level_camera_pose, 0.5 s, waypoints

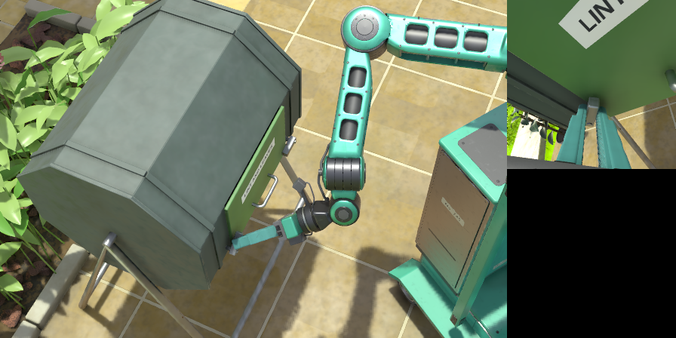R -127 1646 800, -91 41 -11, 27 77 58, 14. Camera 1822, -5 85 52, 100 6 0
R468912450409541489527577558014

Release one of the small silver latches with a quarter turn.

R467910448418557506538547580000
